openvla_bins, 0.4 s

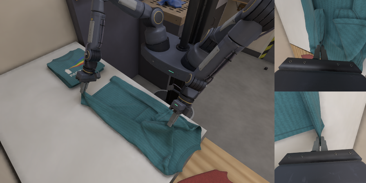R -320 -4 936, -37 85 38, -58 11 -81, 4. L 156 150 744, -42 85 31, 64 4 76, 3. Base. Camera 756, 0 -66 -75

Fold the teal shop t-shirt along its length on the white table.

132 130 138 113 117 137 15 140 134 156 119 121 134 0 128 128 128
